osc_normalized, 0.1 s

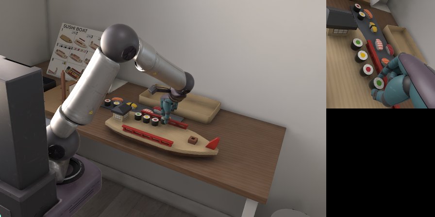R 512 -129 90, 0 0 -100, 74 67 0, 12, tips 15 27 124, 15 65 126, 7 43 69, -10 41 61, -22 40 55. Base. Camera -534 -589 721, 81 37 -46, 46 -88 10

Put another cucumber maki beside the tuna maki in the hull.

[0.000, 0.000, 0.000, -0.001, 0.002, -0.004, 1.00, 0.000, 0.000, 0.000, 0.000, 0.000, 0.000, 0.000, 0.000, 0.000, 0.000, 0.000, 0.000, 0.000, 0.000, 0.000, 0.000, 0.000, 0.000]
